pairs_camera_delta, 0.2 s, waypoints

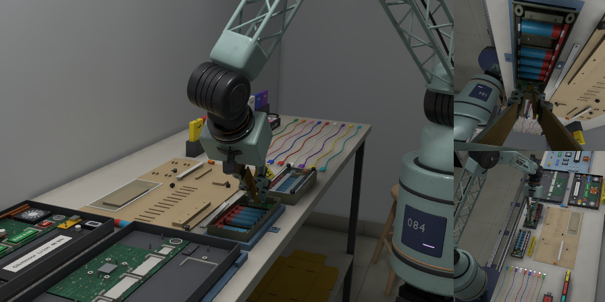R 68 87 1203, 24 57 78, -92 -12 38, 13. Base. Camera 1299, 2 -96 -28

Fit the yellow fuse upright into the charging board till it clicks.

position x=+0 y=+2 z=+1 rotation rx=-0.1 ry=-0.1 rz=+0.1 grip=-6 | base forward=+0 left=+0 turn_left=+0.0
